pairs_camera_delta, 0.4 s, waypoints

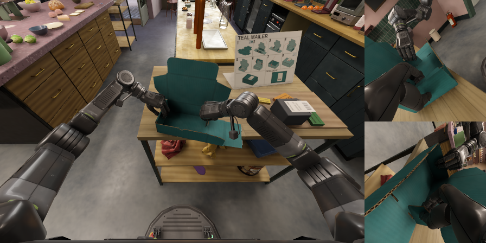R 121 -13 655, 10 21 97, -98 -14 14, 0, tips 15 38 124, 20 51 126, 4 49 123, -11 46 120, -27 49 109. L -97 -27 667, 24 63 74, -94 -4 35, 5, tips 14 -35 122, 22 -55 124, 5 -54 125, -10 -44 56, -22 -42 51. Base. Head 0 49. Camera 1399, 0 -64 -77

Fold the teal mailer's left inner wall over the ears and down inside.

R: position x=-1 y=+1 z=+0 rotation rx=+0.0 ry=-0.2 rz=-0.3 thumb thumb_x=-1 thumb_y=+33 thumb_z=-17 index index_x=-2 index_y=-27 index_z=-15 middle middle_x=+0 middle_y=-6 middle_z=-4 ring ring_x=+0 ring_y=-3 ring_z=-1 little little_x=-1 little_y=+1 little_z=+0 | L: position x=+0 y=-3 z=-2 rotation rx=-0.2 ry=+0.9 rz=-1.1 grip=-5 thumb thumb_x=+5 thumb_y=-30 thumb_z=-15 index index_x=-1 index_y=+13 index_z=-6 middle middle_x=+0 middle_y=+20 middle_z=-13 ring ring_x=+0 ring_y=+0 ring_z=+0 little little_x=+0 little_y=+0 little_z=+0 | base forward=+0 left=+0 turn_left=+0.0 | head pan=+0.2 tilt=-0.1
